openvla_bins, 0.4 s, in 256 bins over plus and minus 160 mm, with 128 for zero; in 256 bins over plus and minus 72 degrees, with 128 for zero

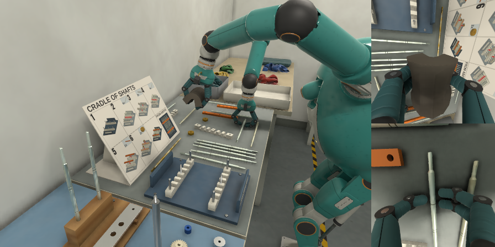R 297 12 1256, -3 90 43, 93 18 -32, 19, tips 0 -19 129, 12 17 130, -12 17 130. L 31 -80 934, -25 82 51, -89 -40 20, 27, tips 0 23 146, 12 -21 147, -12 -20 147. Base. Camera 554, 1 -90 -43

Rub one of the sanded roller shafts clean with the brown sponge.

125 109 123 128 137 132 40 128 128 128 128 128 128 128 128 128 128 128 128 128 128 128 47 128 128 128 128 128 128 128 128 128 128 128 128
